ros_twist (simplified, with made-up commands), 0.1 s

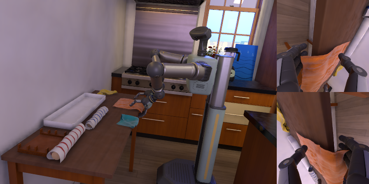R 501 -72 -5, 72 10 -69, -70 11 -71, 87, tips 0 -53 145, 23 52 147, 0 52 147, -23 52 147. L 500 126 -3, 73 -12 -68, 69 11 72, 87, tips 0 54 145, 23 -51 147, 0 -51 147, -23 -51 147. Base. Camera 324 1575 545, 11 -96 -27, -99 -14 8

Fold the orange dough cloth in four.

right_twist: {linear: {x: -0.005, y: -0.003, z: 0.041}, angular: {x: 0.00, y: 0.00, z: 0.00}}
right_gripper: {position: 0.088}
right_thumb: {thumb_x: 0.000, thumb_y: 0.000, thumb_z: 0.000}
right_index: {index_x: 0.000, index_y: 0.000, index_z: 0.000}
right_middle: {middle_x: 0.000, middle_y: 0.000, middle_z: 0.000}
right_ring: {ring_x: 0.000, ring_y: 0.000, ring_z: 0.000}
left_twist: {linear: {x: -0.011, y: -0.002, z: 0.041}, angular: {x: 0.00, y: 0.00, z: 0.00}}
left_gripper: {position: 0.088}
left_thumb: {thumb_x: 0.000, thumb_y: 0.000, thumb_z: 0.000}
left_index: {index_x: 0.000, index_y: 0.000, index_z: 0.000}
left_middle: {middle_x: 0.000, middle_y: 0.000, middle_z: 0.000}
left_ring: {ring_x: 0.000, ring_y: 0.000, ring_z: 0.000}
cmd_vel: {linear: {x: 0.000, y: 0.000}, angular: {z: 0.00}}
